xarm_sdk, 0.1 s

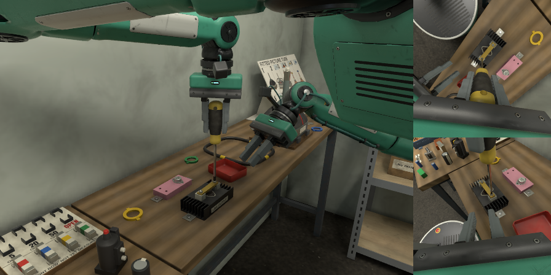R 391 32 102, 2 77 -63, 100 -3 -1, 24. L 419 115 192, 1 1 -100, 66 75 1, 31. Camera -116 492 414, 78 -51 -35, -55 -83 0
right.set_servo_cartesian([390.9, 32.1, 101.9, -179.0, -50.6, 87.4])
right.set_gripper_position(184)
left.set_servo_cartesian([419.3, 114.6, 192.1, 179.3, -0.2, 139.0])
left.set_gripper_position(242)

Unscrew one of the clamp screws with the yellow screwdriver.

right.set_servo_cartesian([391.1, 32.2, 102.1, -179.0, -50.6, 87.4])
left.set_servo_cartesian([418.8, 113.3, 189.3, 179.6, 0.1, 166.5])
left.set_gripper_position(0)
